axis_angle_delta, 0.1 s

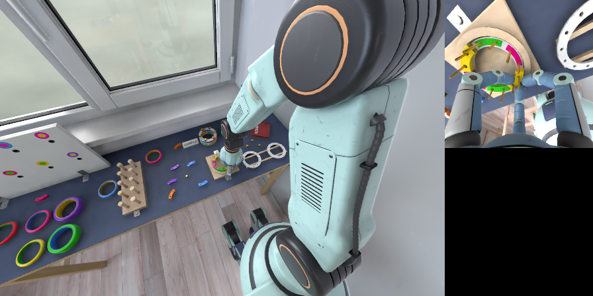R 314 32 23, -5 4 -100, -88 -48 2, 12, tips 0 -16 132, 11 7 131, -10 7 132. Base. Camera 43 183 640, 51 -22 -83, -39 -92 0

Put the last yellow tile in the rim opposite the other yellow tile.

gripper: 0.0; thumb: 0.0 0.4 -0.3; index: 0.0 -0.2 -0.1; middle: 0.0 -0.3 -0.1
base: 0.0 0.0 0.0
